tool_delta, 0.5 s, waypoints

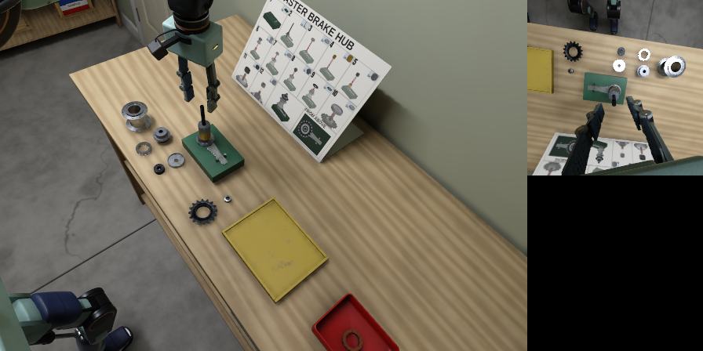R -101 534 551, 0 100 1, -88 -1 48, 51. Base. Camera 1573, 7 84 54, 100 -8 0

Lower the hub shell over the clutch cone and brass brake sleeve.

R515612493500500521533
